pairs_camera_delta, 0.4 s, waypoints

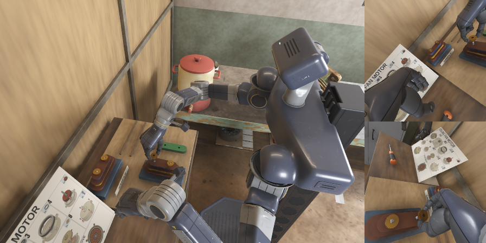R -116 138 968, -3 73 68, -73 45 -52, 12, tips 15 28 124, 15 65 125, 7 45 62, -10 43 56, -22 42 50. L -131 272 719, -3 72 69, 86 38 -35, 40, tips 15 -19 124, 21 -74 126, 4 -74 126, -12 -75 122, -27 -76 110. Base. Camera 912, 4 -72 -69

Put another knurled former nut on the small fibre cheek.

R: position x=-1 y=+4 z=+4 grip=-12 thumb thumb_x=+1 thumb_y=+15 thumb_z=-4 index index_x=+2 index_y=-14 index_z=-5 middle middle_x=+0 middle_y=+0 middle_z=+1 ring ring_x=+0 ring_y=+0 ring_z=+0 little little_x=+0 little_y=+0 little_z=+0 | L: position x=+0 y=+0 z=+0 grip=+1 thumb thumb_x=+0 thumb_y=+1 thumb_z=+0 index index_x=+0 index_y=-1 index_z=+0 middle middle_x=+0 middle_y=+0 middle_z=+0 ring ring_x=+0 ring_y=+0 ring_z=+0 little little_x=+0 little_y=+0 little_z=+0 | base forward=+0 left=+0 turn_left=+0.0
